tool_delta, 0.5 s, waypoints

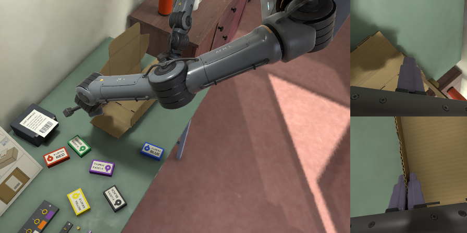R 55 998 849, -23 82 -52, -87 7 49, 7. L -200 943 688, -5 85 53, -31 -52 80, 0. Base. Camera 1830, 9 82 57, 99 -11 0

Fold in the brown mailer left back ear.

R499500501500500500493 L527523544497502508500 B500500500
